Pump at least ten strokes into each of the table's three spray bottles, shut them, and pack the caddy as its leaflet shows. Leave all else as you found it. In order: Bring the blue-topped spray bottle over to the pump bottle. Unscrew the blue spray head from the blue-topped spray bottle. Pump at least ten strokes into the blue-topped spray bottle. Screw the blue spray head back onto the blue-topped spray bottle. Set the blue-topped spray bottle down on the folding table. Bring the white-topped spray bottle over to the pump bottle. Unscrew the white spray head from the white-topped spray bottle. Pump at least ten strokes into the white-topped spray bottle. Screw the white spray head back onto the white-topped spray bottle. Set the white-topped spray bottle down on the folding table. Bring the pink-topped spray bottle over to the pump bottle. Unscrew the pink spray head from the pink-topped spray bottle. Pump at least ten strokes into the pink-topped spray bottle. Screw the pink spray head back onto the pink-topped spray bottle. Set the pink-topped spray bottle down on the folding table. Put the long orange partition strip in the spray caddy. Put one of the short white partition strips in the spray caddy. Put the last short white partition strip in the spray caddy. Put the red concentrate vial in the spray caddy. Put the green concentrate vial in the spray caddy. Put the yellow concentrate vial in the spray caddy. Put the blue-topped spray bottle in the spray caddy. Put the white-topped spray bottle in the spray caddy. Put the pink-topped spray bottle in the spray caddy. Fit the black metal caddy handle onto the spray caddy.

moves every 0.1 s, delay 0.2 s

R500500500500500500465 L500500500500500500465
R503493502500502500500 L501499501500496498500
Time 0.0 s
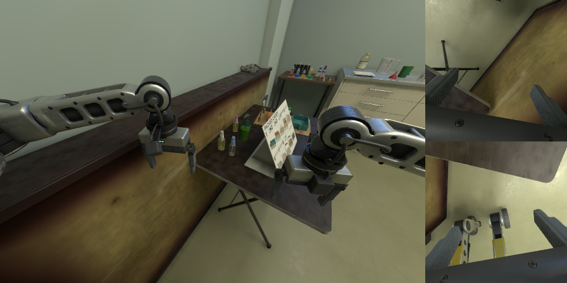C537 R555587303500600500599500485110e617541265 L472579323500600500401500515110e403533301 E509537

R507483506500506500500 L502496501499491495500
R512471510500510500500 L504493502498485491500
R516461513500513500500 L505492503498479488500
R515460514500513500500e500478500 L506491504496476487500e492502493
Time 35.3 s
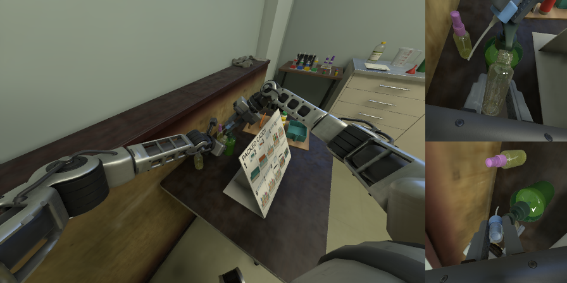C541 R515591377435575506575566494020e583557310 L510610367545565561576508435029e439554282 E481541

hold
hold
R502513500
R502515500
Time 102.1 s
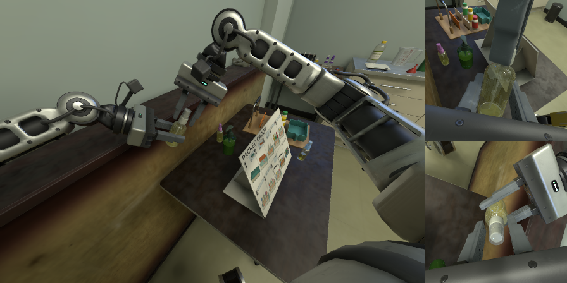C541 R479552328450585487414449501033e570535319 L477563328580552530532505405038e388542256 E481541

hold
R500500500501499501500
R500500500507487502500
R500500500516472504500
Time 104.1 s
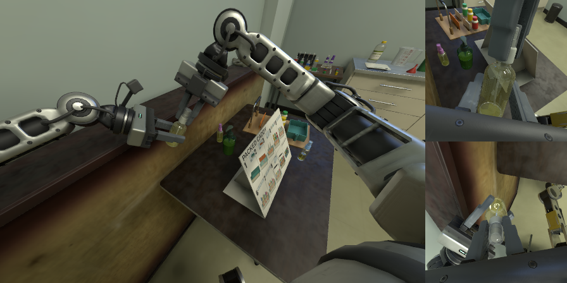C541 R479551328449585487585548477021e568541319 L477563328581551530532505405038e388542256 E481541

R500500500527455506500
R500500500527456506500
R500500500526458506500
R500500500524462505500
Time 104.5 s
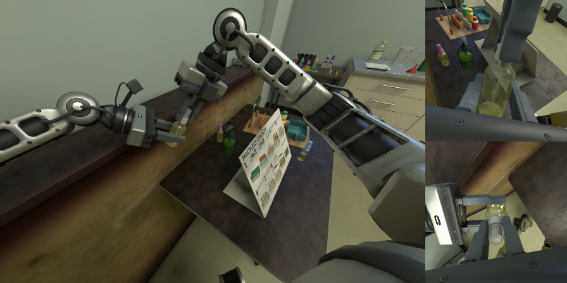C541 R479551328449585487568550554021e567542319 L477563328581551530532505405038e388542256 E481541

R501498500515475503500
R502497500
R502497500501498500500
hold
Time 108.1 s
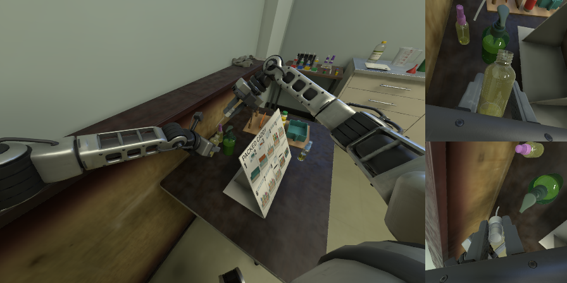C541 R514574374436577501577564504021e583550312 L502600354551568553574497433038e418544279 E481541

R501504502 L502503502
L499501500500499500500
R500499499500500499500
L500500500
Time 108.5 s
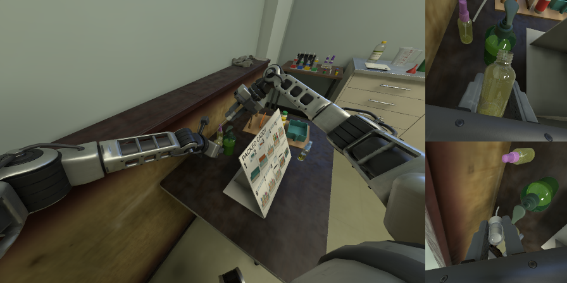C541 R515579376435576502576565498021e582552312 L504604357547568557579497439038e426548280 E481541

R500500500500500500500
hold
hold
hold
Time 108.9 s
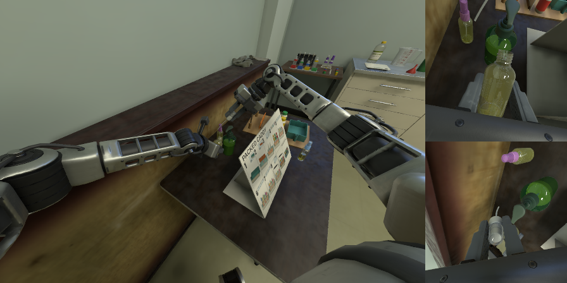C541 R515579376436577503576564497021e582552312 L504605357546568557579497439038e426548281 E481541

hold
hold
hold
hold
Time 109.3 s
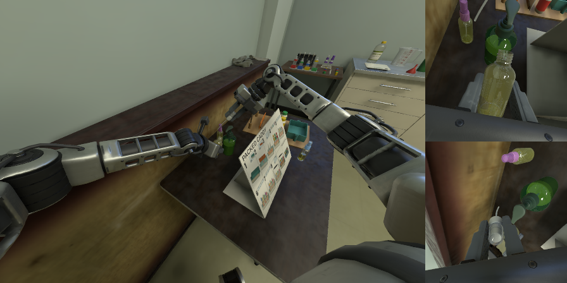C541 R515579376436576502576564497021e582552312 L504605357546568557579497439038e426548281 E481541

hold
hold
hold
hold
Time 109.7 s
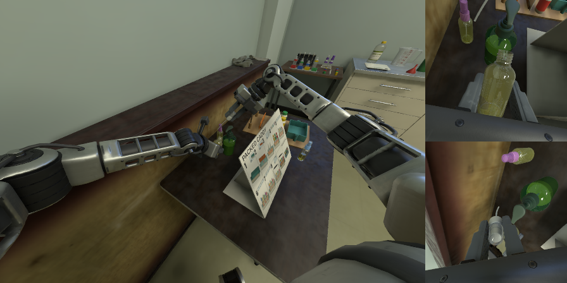C541 R515579376436576502576564497021e582552312 L504605357546568557579497439038e426548281 E481541

hold
hold
hold
hold
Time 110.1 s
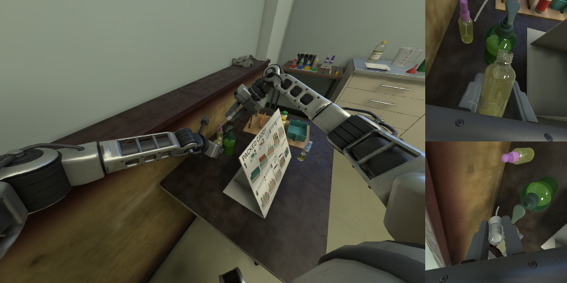C541 R515579376436576502576564497021e582552312 L504605357546568557579497439038e426548281 E481541

hold
hold
hold
hold
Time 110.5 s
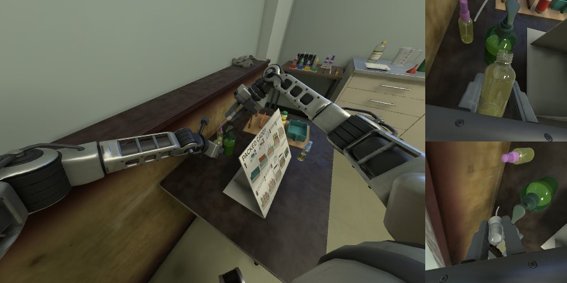C541 R515579376436576502576564497021e582552312 L504605357546568557579497439038e426548280 E481541

hold
hold
hold
hold
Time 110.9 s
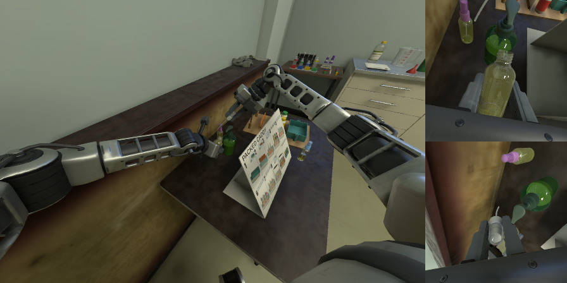C541 R515579376436576502576564497021e582552312 L504605357546568557579497439038e426548280 E481541

hold
hold
hold
hold
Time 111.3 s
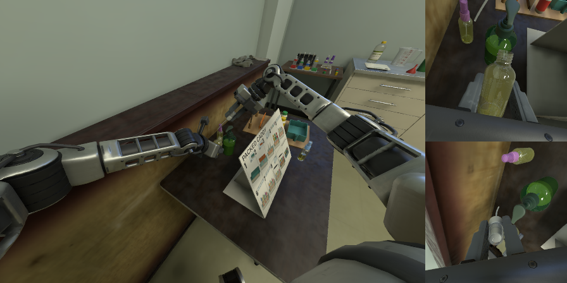C541 R515579376436576502576564497021e582552312 L504605357546568557579497439038e426548281 E481541

hold
hold
hold
hold
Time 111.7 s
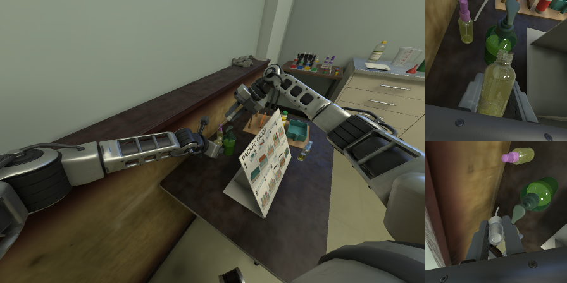C541 R515579376436576502576564497021e582552312 L504605357546568557579497439038e426548281 E481541

hold
hold
R500506500 L504504506
R499512500 L508507512
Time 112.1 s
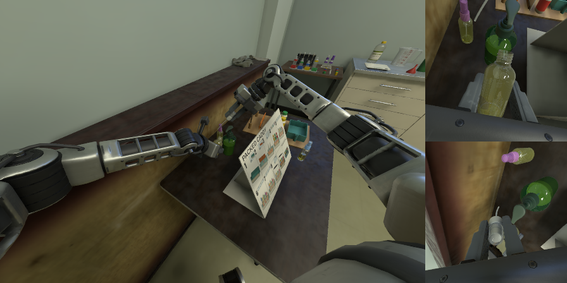C541 R515579376436576502576564497021e582552312 L504605357546568557579497439038e426548281 E481541

R500515500 L510509513
R500514500 L509508513
R500508500 L509508513
R500503500 L509508512
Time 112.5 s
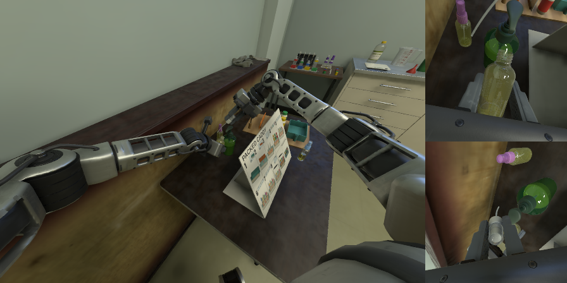C541 R515584376436576502576564497021e582553311 L508608361546568556579497439038e431550281 E481541

L505505507
L501501502500499500500
hold
hold
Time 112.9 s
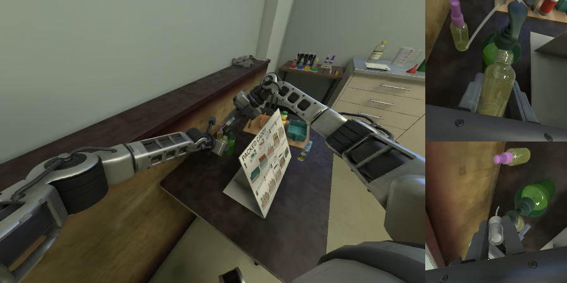C541 R515586376436576503576564497021e582554311 L510610365546568557579497439038e439552282 E481541

hold
hold
hold
hold
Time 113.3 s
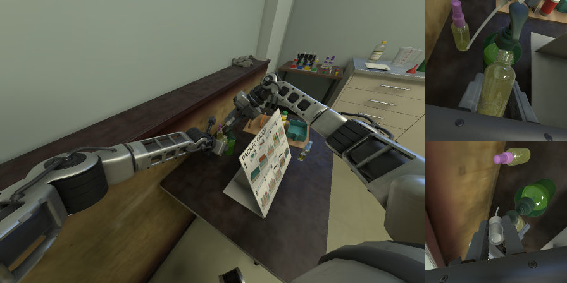C541 R515586376436576502576564497021e582554311 L510610365546568557580497440038e439552282 E481541

hold
hold
hold
hold
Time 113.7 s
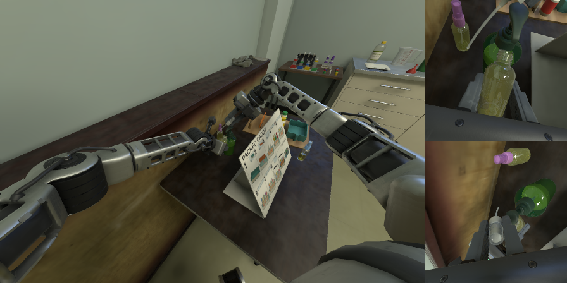C541 R515586376436576502576564497021e582554311 L510610365546568557580497440038e439552282 E481541

hold
hold
hold
hold
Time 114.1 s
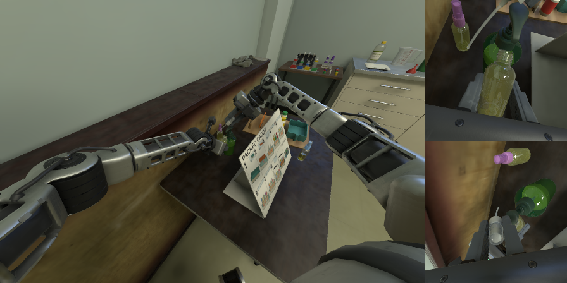C541 R515586376436576502576564497021e582554311 L510610365546568557580497440038e439552282 E481541

R500507500 L501500500
R501514500 L502500500
R501517500
R502520500
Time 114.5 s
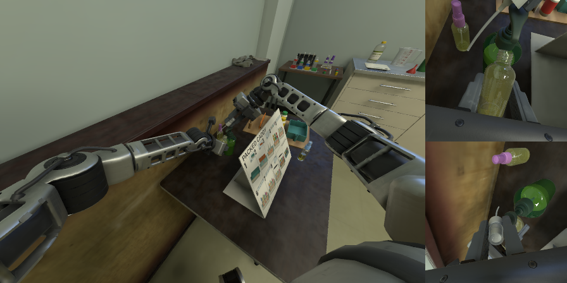C541 R515587376436576502576564497021e582555311 L511610365546568557580497440038e440552282 E481541

R502521500
R502519500
R502516500
hold
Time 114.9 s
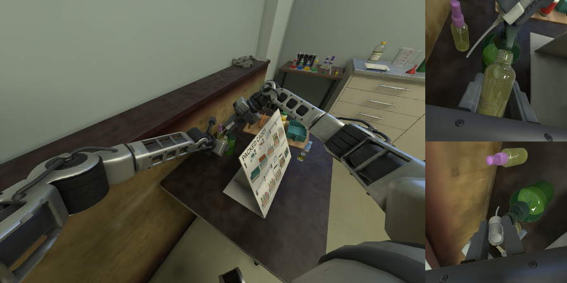C541 R515591377434575503575566498021e582557311 L511610366546568557580497440038e440552283 E481541

hold
hold
L500501502
L501502503
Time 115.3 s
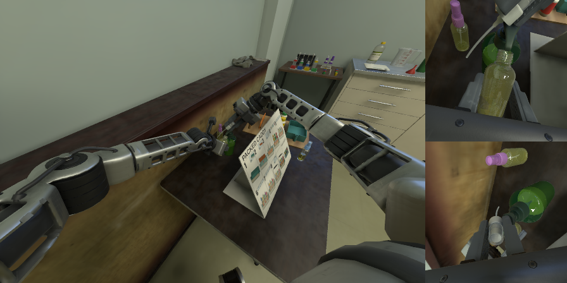C541 R515591377434575503575566498021e582557311 L511610366546568557580497440038e440552283 E481541

hold
hold
hold
hold
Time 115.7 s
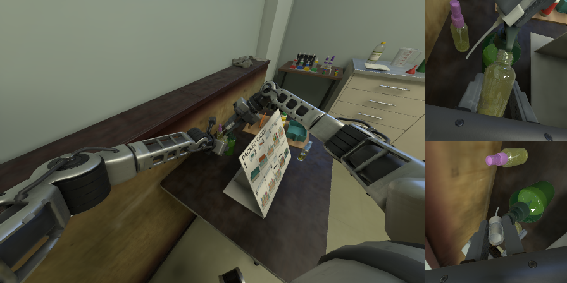C541 R515591377434575503575566498021e582557311 L511610366546568557580497440038e441553283 E481541

hold
hold
hold
hold
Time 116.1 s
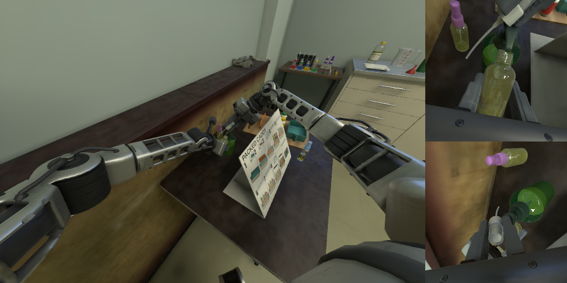C541 R515591377434575503575566498021e582557311 L511610366546568557580497440038e441553283 E481541

hold
hold
hold
hold
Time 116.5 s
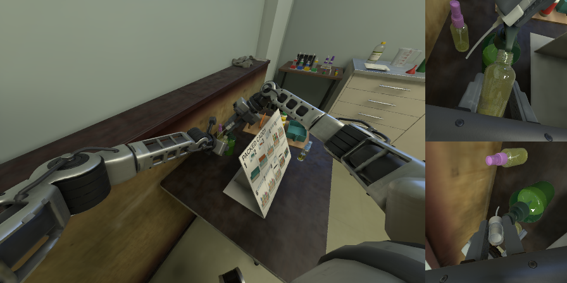C541 R515591377434575503575566498021e582557311 L511610366546568557580497440038e441553283 E481541

hold
hold
hold
hold
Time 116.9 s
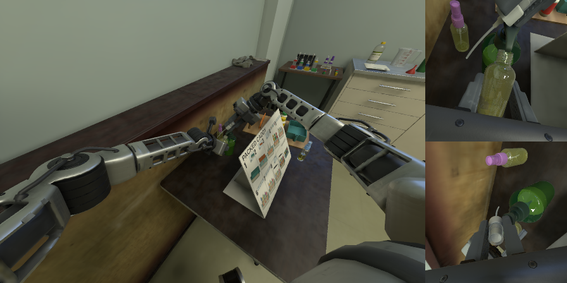C541 R515591377434575503575566498021e582557311 L511610366546568557580497440038e441553283 E481541

hold
hold
hold
hold
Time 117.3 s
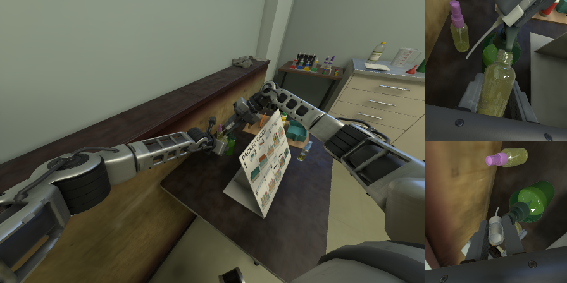C541 R515591377434575503575566498021e582557311 L511610366546568557580497440038e441553283 E481541

hold
R501503500 L500501501
R500492500 L500500500
R500489500
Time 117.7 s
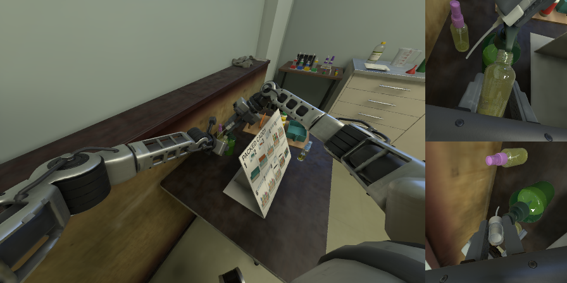C541 R515591377434575503575566498021e582557311 L511610366546568557580497440038e441553283 E481541

R500493500
R501508500
R501521500
R502527500 L500501500
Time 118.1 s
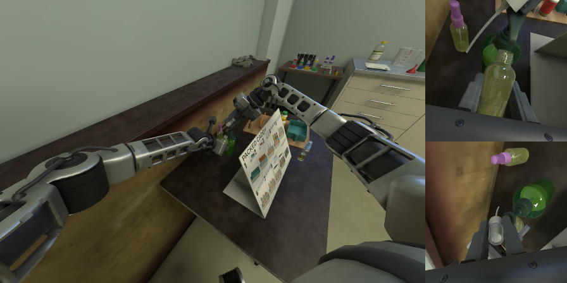C541 R515587377436576503576564497021e582555311 L511610365546568557580497440038e440552282 E481541

R502524500499499499500
R501507500
R500493500
R499487500
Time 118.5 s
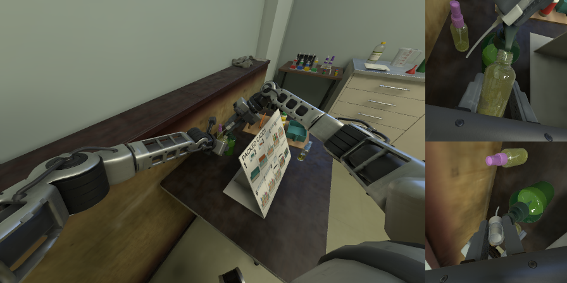C541 R515591377434575502575566498021e582557311 L511610366546568557580497440038e440552283 E481541

R499492500
R500508500
R501521500
R502527499
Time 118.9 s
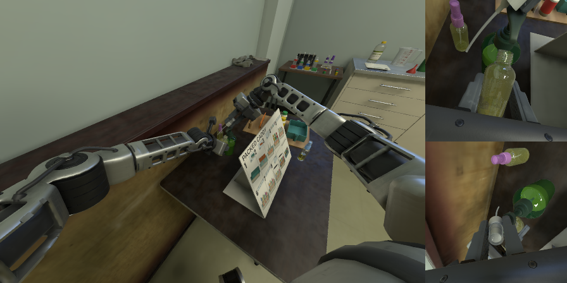C541 R515587377435576502576565498021e582555311 L511610365546568557580497440038e440552282 E481541

R503524499
R501507499
R500493500
R499487500
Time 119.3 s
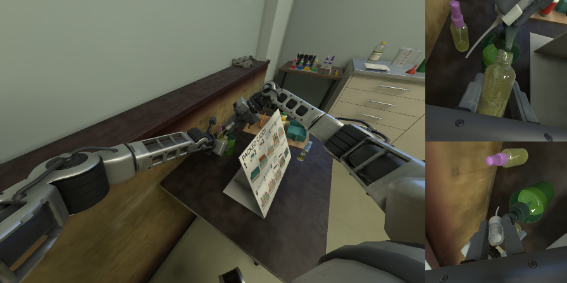C541 R515591377434575503575566498021e582557311 L511610366546568557580497440038e440552283 E481541

R500492499
R501508500
R502521500
R502527500
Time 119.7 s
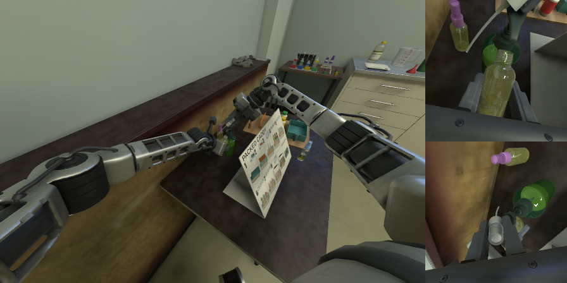C541 R515587377435576502576565498021e582555311 L511610365546568557580497440038e440552282 E481541

R502524500
R501507500
R500492500
R500487500
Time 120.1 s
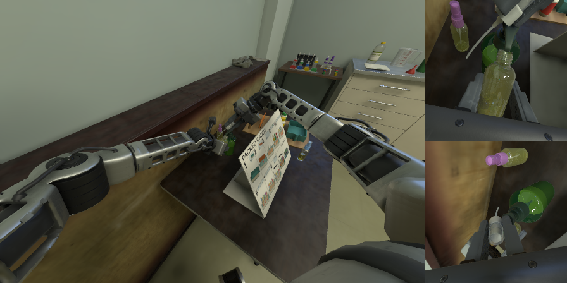C541 R515591377434575502575566498021e582557311 L511610366546568557580497440038e440552283 E481541

R500492500
R500508500
R501521500
R502527500
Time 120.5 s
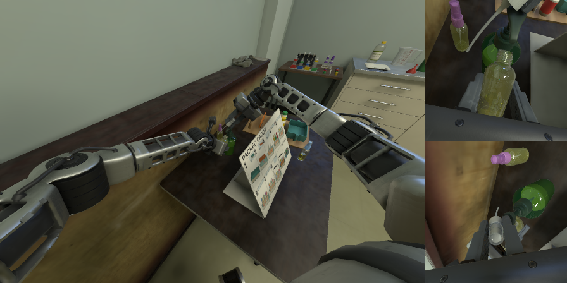C541 R515587377435576502576565498021e582555311 L511610365546568557580497440038e440552282 E481541

R502524500
R501506500
R500492500
R499487500
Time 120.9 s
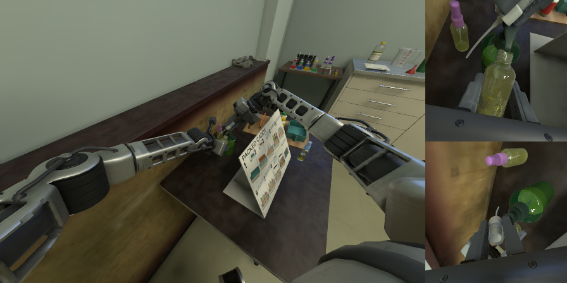C541 R515591377434575502575566498021e582557311 L511610366546568557580497440038e440552283 E481541

R499492500
R500508500
R502521500
R503527499
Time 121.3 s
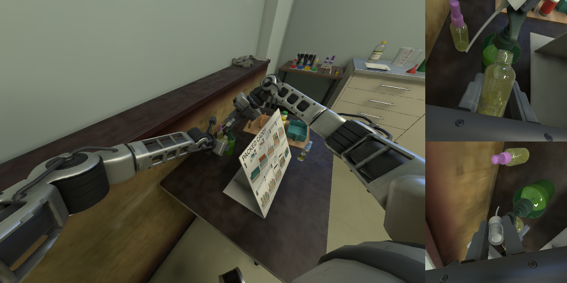C541 R515587377436576502576565498021e582555311 L511610365546568557580497440038e440552282 E481541

R503524499
R501507500
R500492500
R500487499
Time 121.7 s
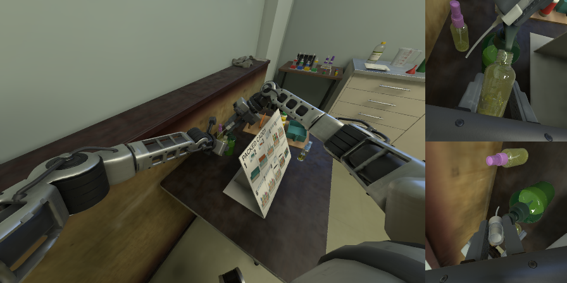C541 R515591377434575503575566499021e582557311 L511610366546568557580497440038e440552283 E481541

R500492499
R501508500
R501520500
R502524500
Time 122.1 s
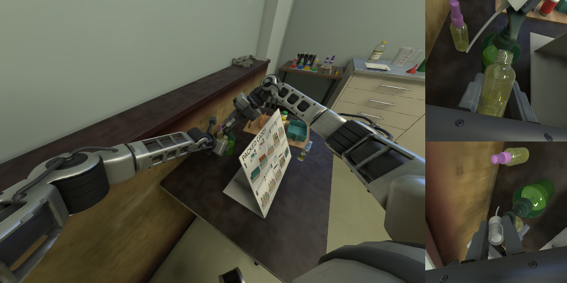C541 R515587376435576502576565498021e582555311 L511610365546568557580497440038e440552282 E481541

R502521500
R502516500
R502514500
R502514500
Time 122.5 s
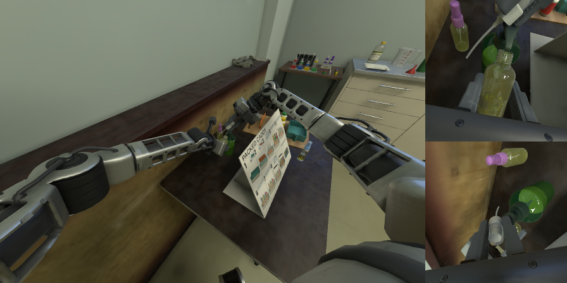C541 R515591377434575502575566498021e582557311 L511610366546568557580497440038e440552283 E481541

hold
hold
hold
hold
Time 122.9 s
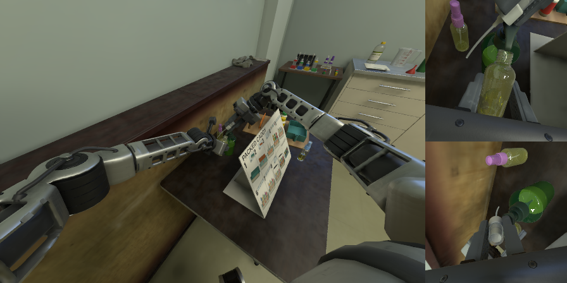C541 R515591377434575502575566498021e582557311 L511610366546568557580497440038e440552283 E481541

hold
hold
hold
hold
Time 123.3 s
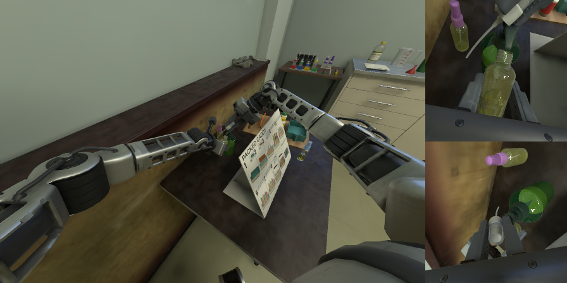C541 R515591377434575502575566498021e582557311 L511610366546568557580497440038e440552283 E481541

hold
hold
hold
hold
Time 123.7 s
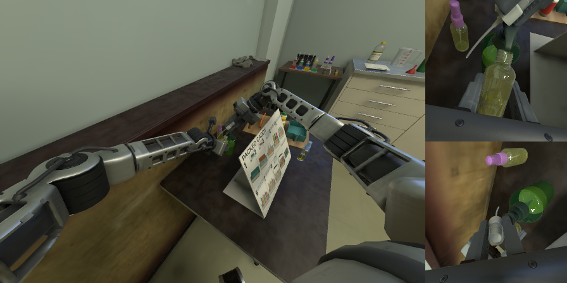C541 R515591377434575502575566498021e582557311 L511610366546568557580497440038e440552283 E481541

hold
hold
hold
hold
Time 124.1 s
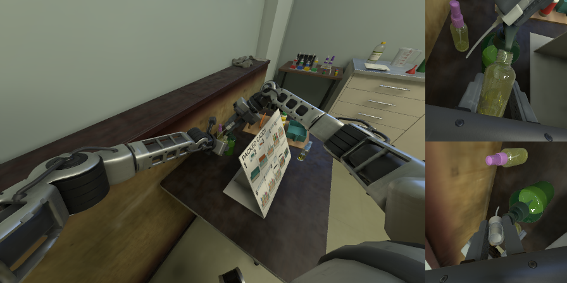C541 R515591377434575502575566498021e582557311 L511610366546568557580497440038e440552283 E481541

hold
hold
hold
hold
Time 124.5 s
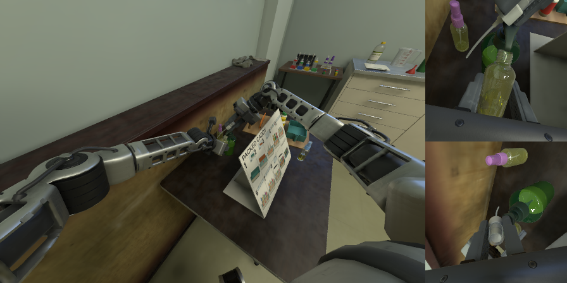C541 R515591377434575502575566498021e582557311 L511610366546568557580497440038e440552283 E481541

hold
R501502500
R500492500
R500489500
